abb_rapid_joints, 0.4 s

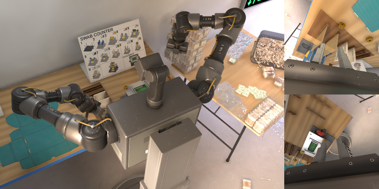R joints 139 53 -127 127 -77 24 22, 410 -370 311, 0 0 -100, -70 -71 0, 29. L joints 87 35 -109 133 -47 -28 113, 397 100 113, 18 -45 -87, 89 45 -5, 36. Torso joints 745. Base. Camera -603 486 1557, 54 -35 -77, -49 -87 5
T_ROB_R: MoveAbsJ [139.2,52.7,-127.4,126.9,-76.8,24.4,22.3], vmax, fine, tool0;
T_ROB_R: g_MoveTo 28.8;
T_ROB_L: MoveAbsJ [87.0,35.1,-109.5,133.5,-47.1,-27.8,113.3], vmax, fine, tool0;
T_ROB_L: g_MoveTo 36.0;
Set_torso [745.1];
Set_base [0.0,0.0,0.0];

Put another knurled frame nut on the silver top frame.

T_ROB_R: MoveAbsJ [139.0,52.8,-127.5,126.9,-76.7,24.2,22.2], vmax, fine, tool0;
T_ROB_L: MoveAbsJ [69.0,49.5,-107.5,127.6,-23.6,-27.4,73.5], vmax, fine, tool0;
Set_torso [746.0];
Set_base [0.1,0.0,0.0];
